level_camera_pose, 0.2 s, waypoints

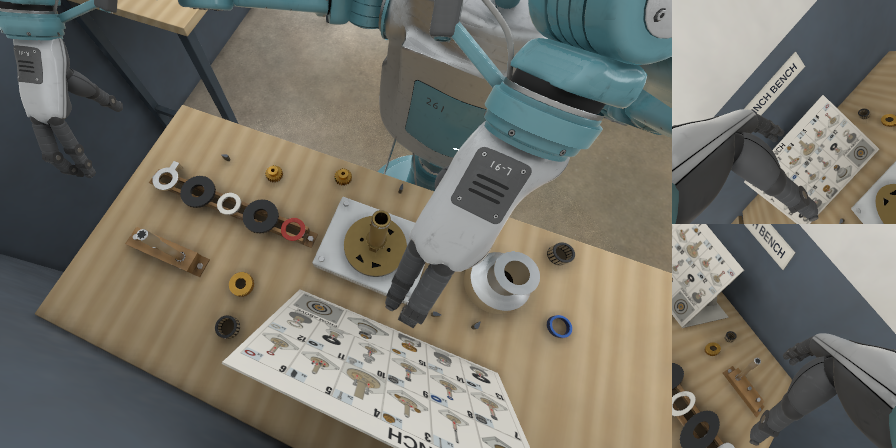R -371 414 306, 0 100 0, -18 0 -98, 96, tips 15 -12 123, 24 105 124, 6 106 125. L 76 314 92, 0 100 0, 51 0 86, 96, tips 15 12 123, 21 -106 124, 4 -106 125. Base. Camera 725, -3 93 36, 100 4 0
R407604327500600500482500402096t500500500i500500500m500500500 L519578273500600500551500586096t500500500i500500500m500500500 B500500500

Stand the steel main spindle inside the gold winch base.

L519579273 B525484554
